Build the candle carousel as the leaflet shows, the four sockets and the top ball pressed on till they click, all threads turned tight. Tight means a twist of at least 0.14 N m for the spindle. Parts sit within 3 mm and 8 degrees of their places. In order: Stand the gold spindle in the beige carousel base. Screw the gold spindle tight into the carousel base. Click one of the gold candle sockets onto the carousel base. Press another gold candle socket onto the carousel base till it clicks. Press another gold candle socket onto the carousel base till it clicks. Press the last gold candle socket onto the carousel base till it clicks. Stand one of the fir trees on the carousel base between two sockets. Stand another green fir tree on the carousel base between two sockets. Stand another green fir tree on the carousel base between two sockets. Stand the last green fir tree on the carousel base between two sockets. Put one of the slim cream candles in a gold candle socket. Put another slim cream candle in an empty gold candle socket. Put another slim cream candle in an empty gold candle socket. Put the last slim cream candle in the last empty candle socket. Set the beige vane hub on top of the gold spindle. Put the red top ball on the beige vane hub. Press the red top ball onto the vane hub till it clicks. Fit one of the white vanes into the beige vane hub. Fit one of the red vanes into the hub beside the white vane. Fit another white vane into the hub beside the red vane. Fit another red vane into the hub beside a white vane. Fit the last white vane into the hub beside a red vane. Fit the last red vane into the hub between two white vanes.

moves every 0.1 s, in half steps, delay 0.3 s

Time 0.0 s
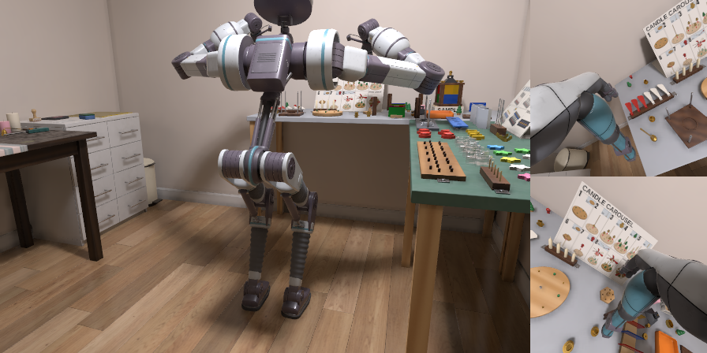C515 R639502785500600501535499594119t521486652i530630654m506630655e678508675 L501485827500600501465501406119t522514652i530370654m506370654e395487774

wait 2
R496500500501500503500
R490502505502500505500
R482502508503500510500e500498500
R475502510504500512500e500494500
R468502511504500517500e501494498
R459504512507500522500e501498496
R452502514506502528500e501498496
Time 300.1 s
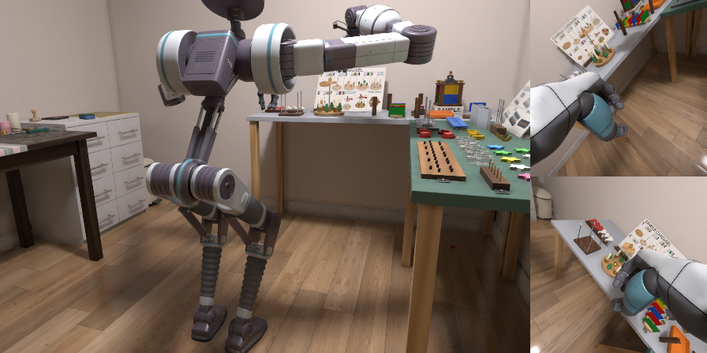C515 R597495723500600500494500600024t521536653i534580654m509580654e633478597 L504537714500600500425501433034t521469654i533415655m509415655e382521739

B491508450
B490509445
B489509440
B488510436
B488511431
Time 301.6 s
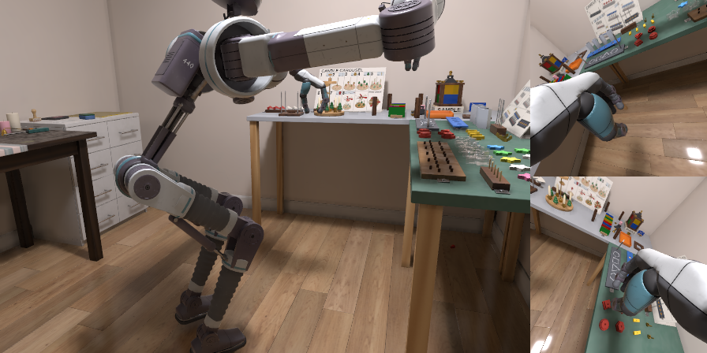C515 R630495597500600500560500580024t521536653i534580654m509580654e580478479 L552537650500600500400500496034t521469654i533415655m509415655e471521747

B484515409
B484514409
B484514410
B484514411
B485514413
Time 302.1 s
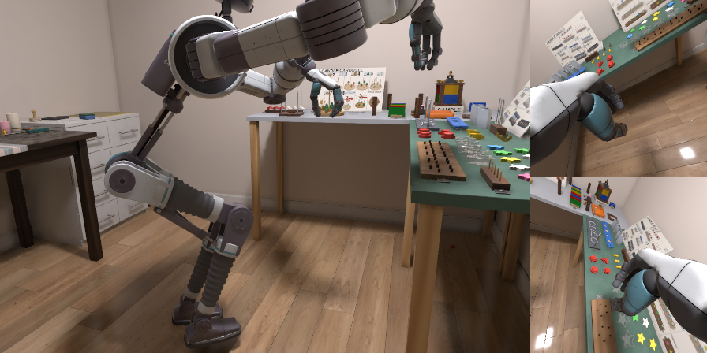C515 R614495536500600500582500557024t521536653i534580654m509580654e529478442 L557537612500600500404500529034t521469654i533415655m509415655e512521730

B485513415
B486513418
B486512421
B487512424
B487511428
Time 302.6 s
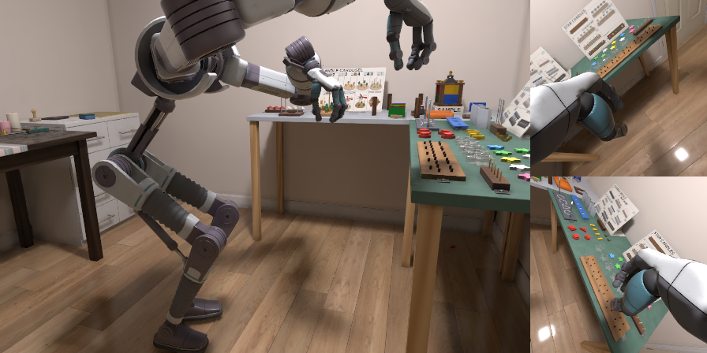C515 R581495486500600500596500529024t521536653i534580654m509580654e471478422 L551537575500600500418500557034t521469654i533415655m509415655e544521702

B488511432
B488510437
B489509441
B490508446
B491507451
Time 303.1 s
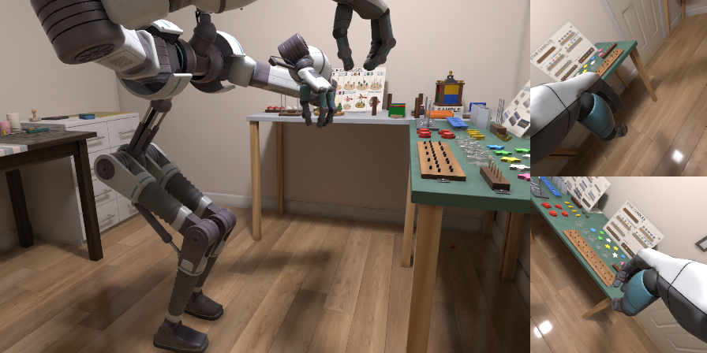C515 R543495454500600500600500503024t521536653i534580654m509580654e419478420 L537537548500600500435500576034t521469654i533415655m509415655e563521671

B492507457
B493506462
B494505468
B495504474
B497503480
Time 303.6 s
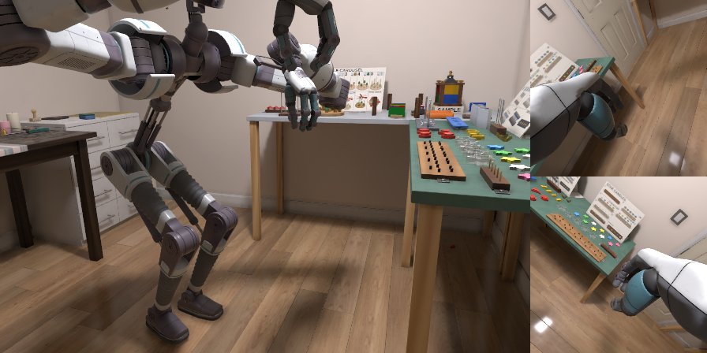C515 R513495438500600500599500486024t521536653i534580654m509580654e382478428 L523537532500600500450500586034t521469654i533415655m509415655e571521647

B498502486
B499501493
hold
hold
hold
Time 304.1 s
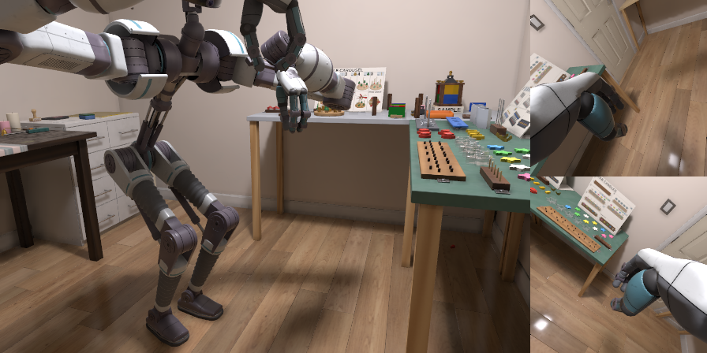C515 R499495433500600500598500478024t521536653i534580654m509580654e366478433 L516537525500600500456500590034t521469654i533415655m509415655e574521635

Lt500505500i499494501m500504497
Lt500518502i496479503m499520483
Lt501530501i494469501m499530460
Lt501537498i492469498m499522454
Lt501528496i493476495m501509460
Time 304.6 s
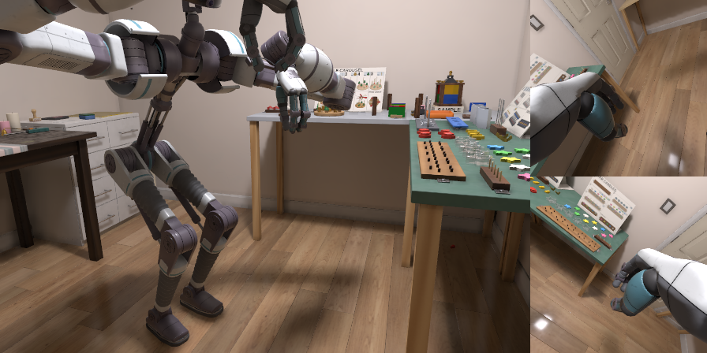C515 R499495433500600500598500478024t521536653i534580654m509580654e366478433 L517537525500600499456501590037t521472654i533411656m509418652e574521634

Li494487496m501503481
Li497495498m501502492
Lt500502500m500500496
Lt500495501i500501500
R488500498500502500500 L498502499499504502500t500490501i500504501m500499498
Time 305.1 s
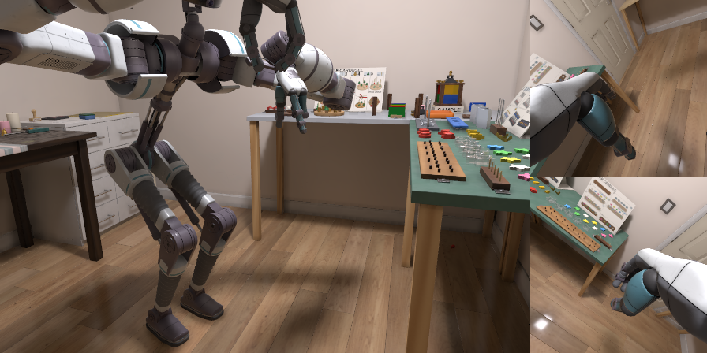C515 R499495433500600500598500478024t521536653i534580654m509580654e366478433 L517537525500600499456501590084t522513652i522371653m508446597e574521634

R470500495500504500500 L494504498500508504500t500487501i500507501
R450500490500508500500 L491506495500514506500t499488501i499509501
R434498488500510500500 L486508492498520510500i499510501
R418500486500512500500 L488512493495526513500i500510500
R404500483500514500500 L490512492492532516500t500499498i500510500
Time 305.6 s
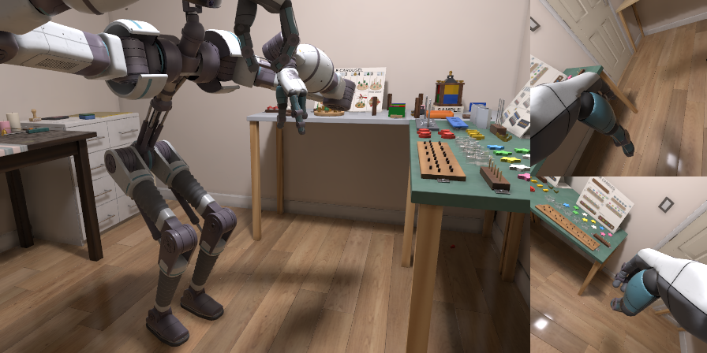C515 R495495432500600500597500476024t521536653i534580654m509580654e363478434 L516537525498600500460500592072t522504653i522377654m508446593e573522635

R396500482500516500500 L496512494487534518500t500496499i500510500
R394498481502518501500 L501512496482532519500t500492500i500510500
R394500481502518501500 L513514501476530517500t500490500i500511500
R395498479501516503500 L522516504473528515500t500489500i500511500
R394498481501516503500 L535518509469524514500t500490500i500511500
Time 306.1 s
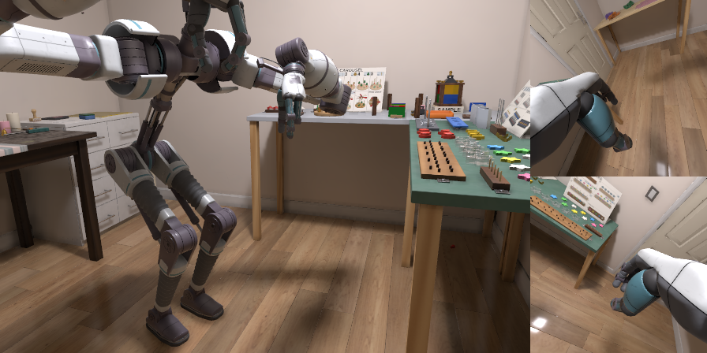C515 R472495428501600499593499464024t521536653i534580654m509580654e343482441 L513540523486599495485502599055t521495653i521393655m508446593e572526643

R396498482499516502500 L547522516465520512500t500490500i500505500e466508611
R404498483500516500500 L563528526462512509500t500490500i500505500
R417498483502514501500 L574534537460506504500t500501500i500502500
R434500488501510503500e460514532 L582542549461498500500t500496499i501510499m500500498
R450502490499508502500 L586546554465492497500t500499500i500502500m501500500
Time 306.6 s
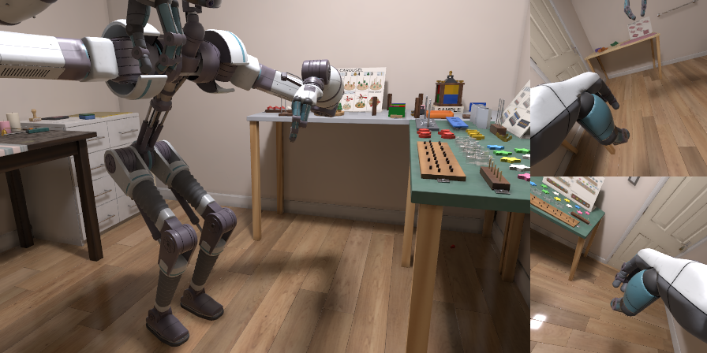C515 R445495423501600499587499451024t521536653i534580654m509580654e321485453 L520544524472593476506527596032t521479653i522407655m508446593e565531666

R470500495 L586548561471488493500t500496500i500501500m500500501
R488498498 L580546565474486490500t500499500i500501500m500500501e449460594
L569542561480484490500t501491498i502510498m500500498e456462577
L557536552486486491500t500498500i500499500m499500500e463474559
L549532545492488493500m500500501
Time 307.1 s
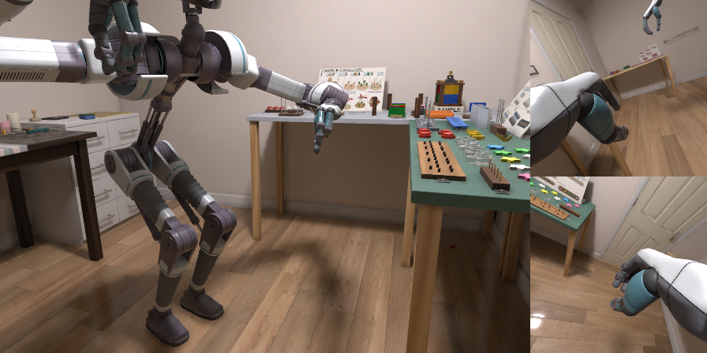C515 R432494420501600500583499444024t521536653i534580654m509580654e310488463 L540554536476582448504554584025t521475653i522412655m509446593e553528696

L547530544494488493500i499494501
L549532545494486493500
L553534546495486492500
L556538549497486492500
L560542551498484493500
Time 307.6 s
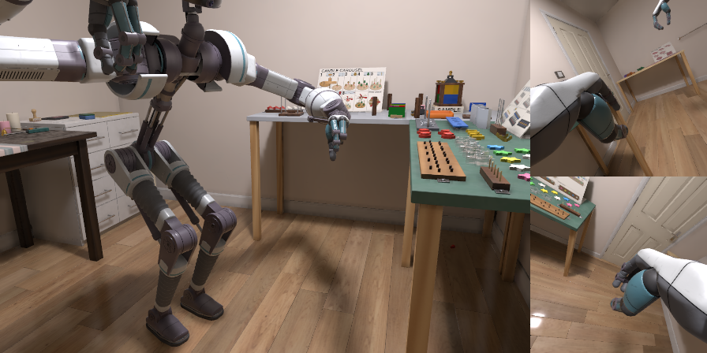C515 R432494420501600500583499444024t521536653i534580654m509580654e310488463 L555562548488577438499563578023t521473653i523412654m509446593e542523711

L565546555501482492500e457520529
L568548558501480492500e456522526
L569550561503480493500e457524522
L568554562503482493500e459528518
L566554564505482493500e459526517
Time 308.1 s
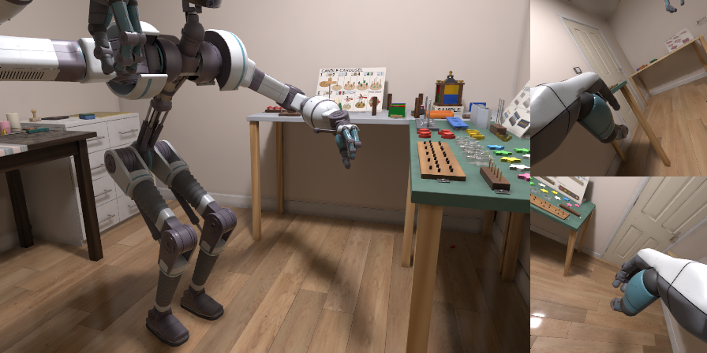C515 R432494420501600500583499444024t521536653i534580654m509580654e310488463 L571572561503576435492565576023t521473653i523412655m509446593e531529719

L562554567504482495500e458526514
Re503504497 L557554569507480494500e458524514
L554554572507482494500e458524514
L551554573507482494500
L548554576507482494500
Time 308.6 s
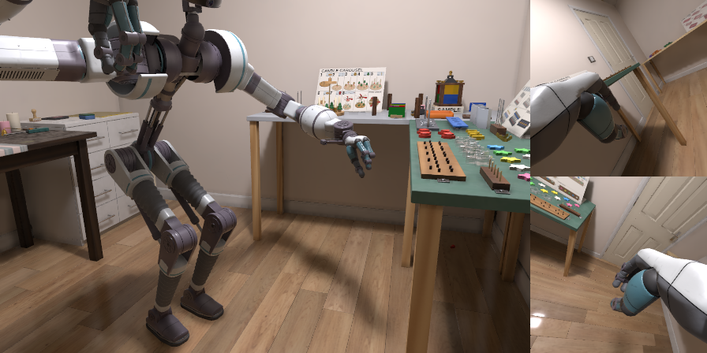C515 R432494420501600500583499444024t521536653i534580654m509580654e310487463 L589585578516577438483564575023t521473653i523412655m509446593e519537724

L541556578508482495500
L540554581508482495500e463512512
L537552583508484495500e463510512
L532554585510484495500e462514509
L529554586510484495500e460516508
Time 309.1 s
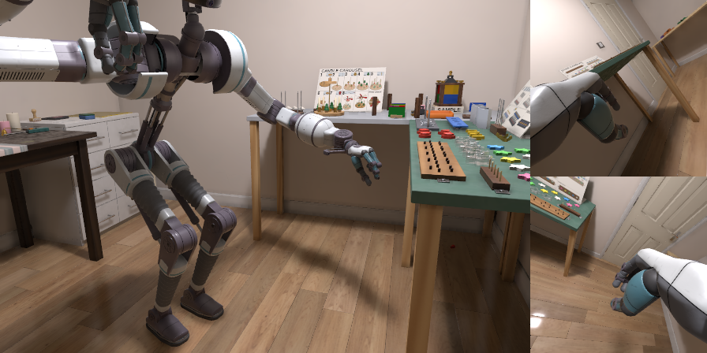C515 R432494420501600500583499444024t521536653i534580654m509580654e310488462 L602599598529579446475560576023t521473653i523412655m509446593e507545726

L526552589510484495500e460514508
L521550590510484495500
L517550590511484498500
L516550592511484498500
L514548591512484496500
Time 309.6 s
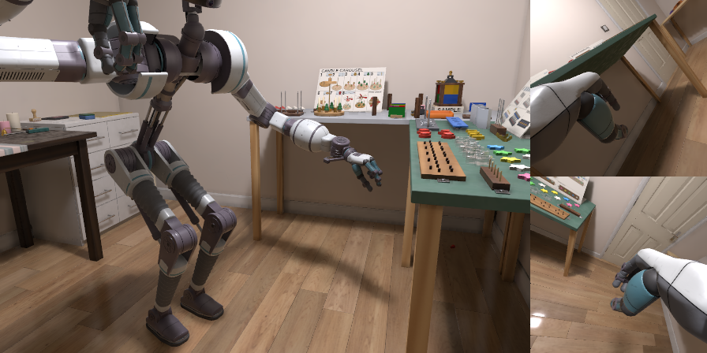C515 R432494420501600500583499444024t521536653i534580654m509580654e310488462 L610613620539582457467556576023t521473653i523412655m509446593e497549729

L507548593512484496500e462510505
L505546594511486498500e466506506
L500546594511486498500e466506506
L500546596511486498500e464508504
L496544595513486499500
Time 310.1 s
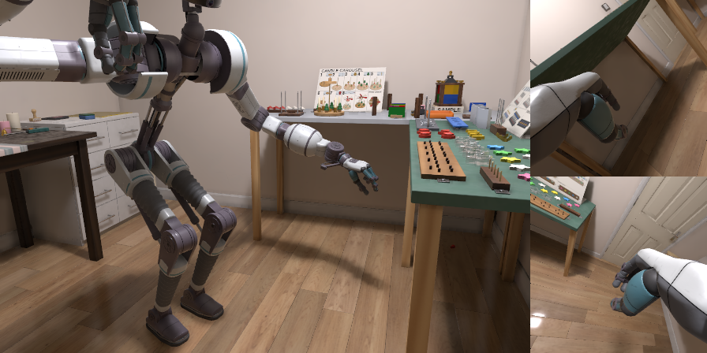C515 R432494420501600500583499444024t521536653i534580654m509580654e310488463 L614626645546584471458549576023t521473653i523412655m509446593e487553729

L494540594513486499500
L489542596513486499500
L486540598513488499500e465506502
L483538596513488499500e466502504
L481536595513488499500e468500505
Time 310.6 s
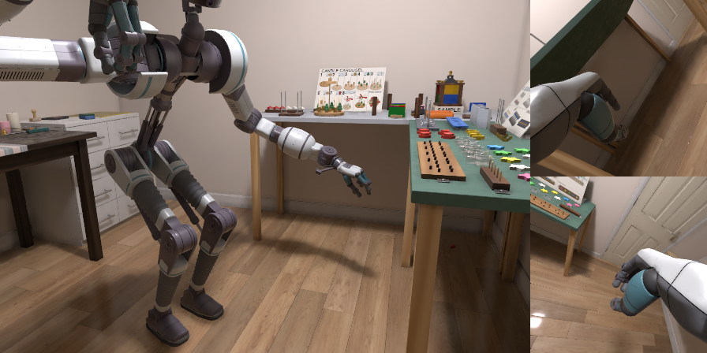C515 R432494420501600500583499444024t521536653i534580654m509580654e310488463 L613637670550586485450542575023t521473653i523412655m509446593e478556730

L476538596513486501500e467504502
L476534596515488501500e468504501
L472534596515488501500e468502501
L470532596515488501500e470500501
L466532594515488501500e470500501
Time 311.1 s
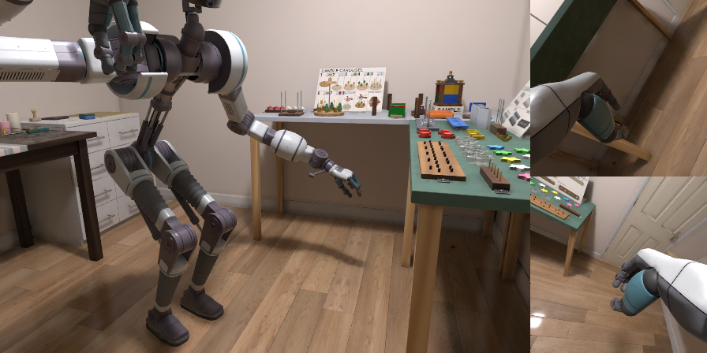C515 R432494420501600500583499444024t521536653i534580654m509580654e310488462 L608647695551586500442535574023t521473653i523412655m509446593e469558730

L464528593515488501500e470500501
L462528595515488501500e470500501
L460526594515488501500e471500502
L456526592515490501500e472500500
L456520592514490503500e472498500
